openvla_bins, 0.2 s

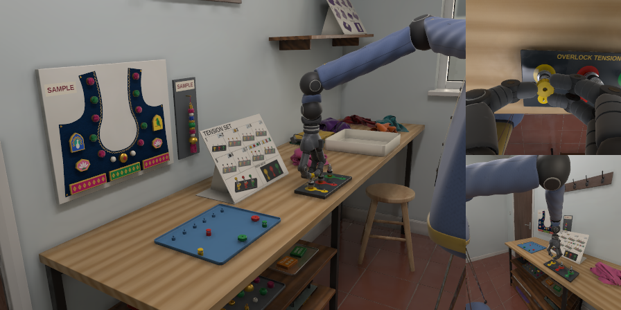R 303 84 1605, 4 96 26, 62 -23 75, 14, tips 0 -20 158, 15 18 160, -15 17 159. Camera 581, -4 -96 -26

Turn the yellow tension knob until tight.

128 128 129 130 199 147 0 128 128 128 128 128 128 128 128 128
